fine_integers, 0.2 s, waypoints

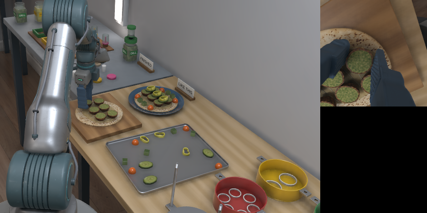R 550 412 46, 7 4 -100, 88 47 8, 36. Base. Camera -392 -594 868, 70 50 -52, 62 -78 9
54981,41205,4581,15900,26573,1060,3598,0,0,0

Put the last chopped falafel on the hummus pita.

55025,41119,4520,15902,26573,1060,5098,-3,-7,0
